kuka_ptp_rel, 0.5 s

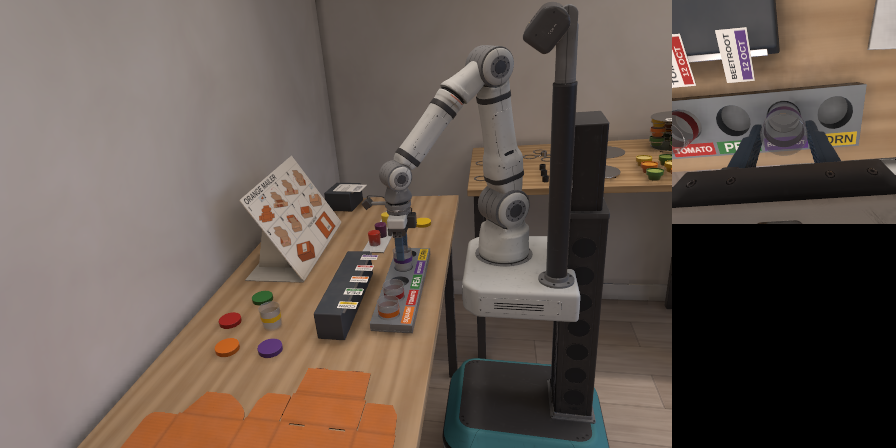R joints -36 1 134 0 45 34, 328 194 76, 0 0 -100, 3 -100 0, 52. Torso joints 413. Base. Camera 47 1439 730, 32 -86 -39, -95 -29 -13

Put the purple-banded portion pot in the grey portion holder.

PTP_REL {A1 0.02, A2 1.76, A3 1.19, A4 0.00, A5 -2.96, A6 -0.02}
GRIP(49.7)
